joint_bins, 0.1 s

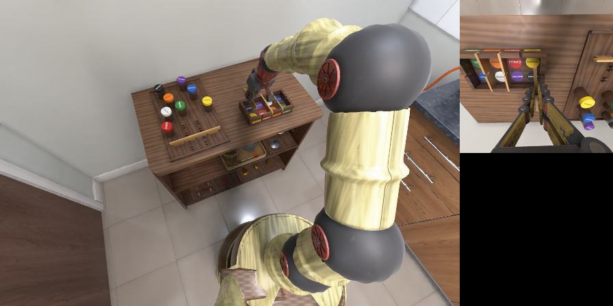R joints -5 8 29 92 13 32 -28, 670 86 879, 33 14 -93, -39 92 0, 5. Torso joints 63. Camera 42 191 1535, 47 -1 -88, -2 -100 0

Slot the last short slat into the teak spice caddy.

131 129 128 127 127 127 127 0 128
